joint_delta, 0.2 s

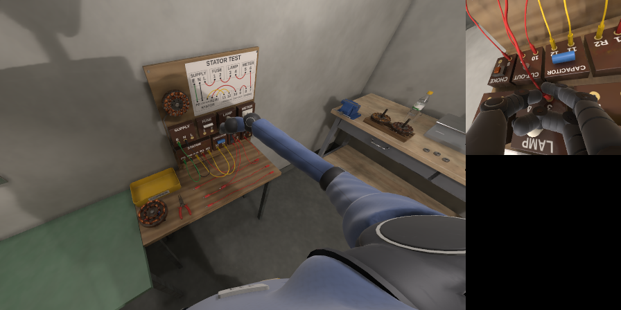R joints 37 37 -36 101 -42 -68 2, 959 -293 277, 75 -15 -65, 20 98 1, 0, tips 0 -14 169, 15 5 173, -15 -25 120. Torso joints 933. Base. Head -20 45. Camera 134 -35 930, 66 -23 -72, -34 -94 0

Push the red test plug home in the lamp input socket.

Rt500505497i500491495m500500500 B500500500
